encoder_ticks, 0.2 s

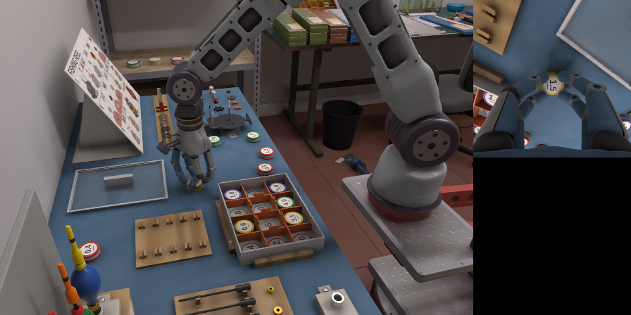R joints 15 27 108 0 44 42, 823 -134 28, 0 0 -100, 55 -84 0, 13, tips 19 -12 146, 18 17 146, -18 18 146, -18 -17 146. Torso joints 262. Camera 903 634 583, -20 -82 -54, -97 24 0
2218,2360,3280,2050,2551,2523,13,19,-12,146,18,17,146,-18,18,146,-18,-17,146,262

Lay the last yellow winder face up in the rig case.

2218,2351,3276,2049,2565,2524,0,19,-9,145,18,13,145,-18,15,145,-18,-15,145,262
